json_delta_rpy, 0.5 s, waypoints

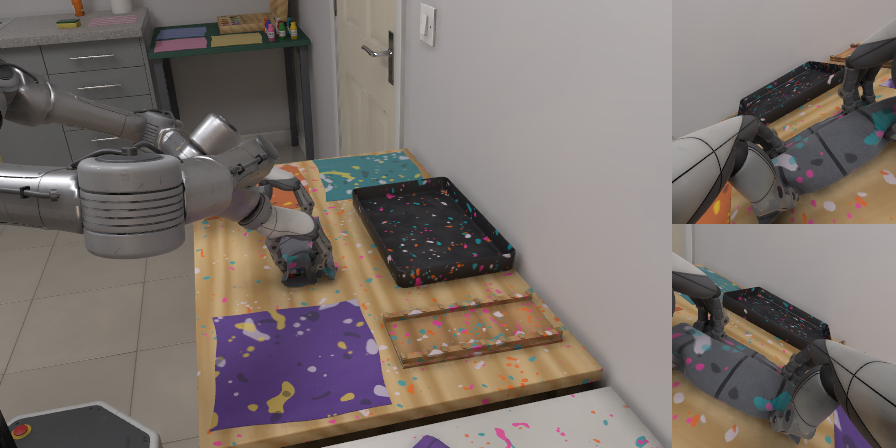R 634 -90 827, 5 16 -99, 100 0 5, 39, tips 14 24 134, 25 78 135, 6 80 135, -11 74 131. L 633 60 825, 5 -15 -99, -100 0 -5, 42, tips 14 -23 134, 24 -80 135, 6 -84 135, -11 -84 131. Base. Camera 524 -1008 1427, 17 85 -49, 97 -22 -4

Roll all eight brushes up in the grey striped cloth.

{"right": {"position": {"x": -4.3, "y": 0.5, "z": 20.5}, "rotation": {"roll": -0.1, "pitch": 5.0, "yaw": -0.1}, "grip": 0.21, "thumb": {"thumb_x": 1.0, "thumb_y": 12.2, "thumb_z": -1.9}, "index": {"index_x": -0.5, "index_y": -8.2, "index_z": -1.0}, "middle": {"middle_x": 0.0, "middle_y": -3.9, "middle_z": -1.3}, "ring": {"ring_x": 0.0, "ring_y": -0.6, "ring_z": 0.0}}, "left": {"position": {"x": -4.1, "y": 0.4, "z": 20.9}, "rotation": {"roll": -0.4, "pitch": 5.4, "yaw": 0.0}, "grip": 0.22, "thumb": {"thumb_x": 0.3, "thumb_y": -10.8, "thumb_z": -1.1}, "index": {"index_x": 0.0, "index_y": 5.9, "index_z": -1.0}, "middle": {"middle_x": 0.1, "middle_y": 7.0, "middle_z": -1.2}, "ring": {"ring_x": 0.0, "ring_y": 1.6, "ring_z": 0.0}}, "base": {"forward": -0.1, "left": 0.0, "turn_left": 0.0}}
